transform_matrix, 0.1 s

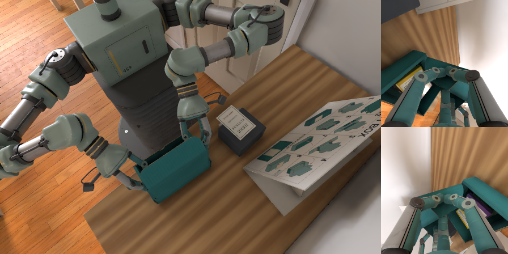R 520 -206 149, 77 26 -58, -63 31 -71, 3, tips 0 -8 146, 4 3 145, -15 4 149. L 523 -6 150, 77 -28 -57, 64 31 71, 2, tips 0 9 146, 3 -2 144, -13 -4 148. Base. Camera 732 -140 804, -39 19 -90, 58 81 -7
right matrix: 0.006 -0.633 0.774 0.520 -0.912 0.314 0.264 -0.206 -0.410 -0.708 -0.575 0.149; gripper: 0.003; thumb: 0.000 -0.008 0.146; index: 0.004 0.003 0.145; middle: -0.015 0.004 0.149
left matrix: 0.022 0.635 0.772 0.523 0.911 0.305 -0.277 -0.006 -0.411 0.710 -0.572 0.150; gripper: 0.002; thumb: 0.000 0.009 0.146; index: 0.003 -0.002 0.144; middle: -0.013 -0.004 0.148
base: 0.000 0.000 0.000

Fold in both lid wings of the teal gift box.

right matrix: 0.244 -0.664 0.707 0.517 -0.885 0.146 0.443 -0.216 -0.397 -0.733 -0.552 0.149; gripper: 0.000; thumb: 0.000 0.001 0.141; index: -0.005 -0.003 0.138; middle: 0.006 -0.004 0.137
left matrix: 0.259 0.658 0.707 0.520 0.879 0.143 -0.454 0.005 -0.400 0.740 -0.542 0.151; gripper: 0.000; thumb: 0.000 0.001 0.142; index: -0.006 0.003 0.138; middle: 0.005 0.003 0.138
